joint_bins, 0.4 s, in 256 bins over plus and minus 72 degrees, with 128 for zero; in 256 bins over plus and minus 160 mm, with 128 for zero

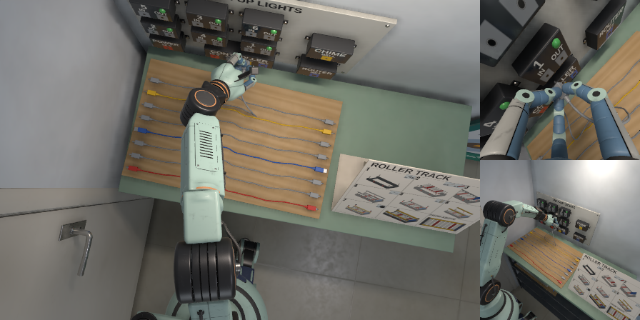R joints -14 25 90 114 -31 59, 676 53 1085, 69 -29 -66, -72 -20 -66, 5, tips 0 -5 142, 13 5 145, -12 5 145. Torso joints 270. Base. Camera 347 27 2015, 8 -1 -100, 17 -98 2

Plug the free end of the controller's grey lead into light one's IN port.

130 131 124 131 132 120 7 128 127 129 127 128 127 129 129 128 128 128 128 128
